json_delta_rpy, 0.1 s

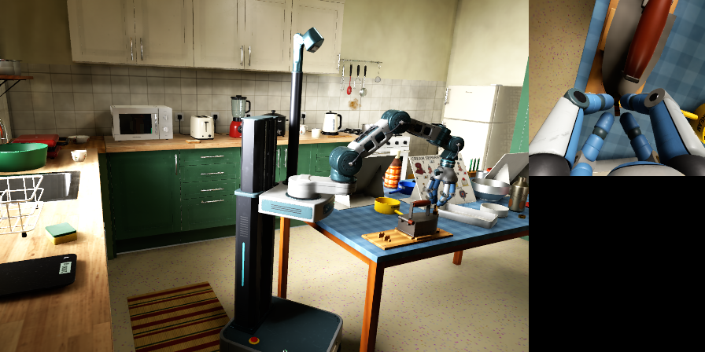R 596 290 150, -9 -10 -99, -41 91 -6, 20, tips 0 -19 158, 19 0 158, 0 19 158, -19 0 158. Base. Camera 557 -1458 633, -41 88 -24, 90 43 3

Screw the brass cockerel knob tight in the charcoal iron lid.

{"arm": {"position": {"x": -0.6, "y": -0.5, "z": -4.1}, "rotation": {"roll": 0.0, "pitch": 0.1, "yaw": 0.0}, "grip": 0.08, "thumb": {"thumb_x": 0.0, "thumb_y": 2.2, "thumb_z": 0.1}, "index": {"index_x": -2.3, "index_y": 0.0, "index_z": 0.1}, "ring": {"ring_x": 2.3, "ring_y": 0.0, "ring_z": 0.1}}}
